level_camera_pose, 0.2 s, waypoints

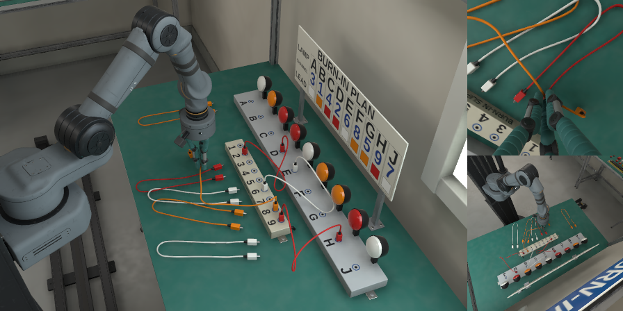R -117 1095 1139, 0 100 0, -98 0 -18, 7. Base. Camera 1945, -1 68 73, 100 2 0
R471774535500600500402500482007 B500500500

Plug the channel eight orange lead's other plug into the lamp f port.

R471779534501600500402501482008
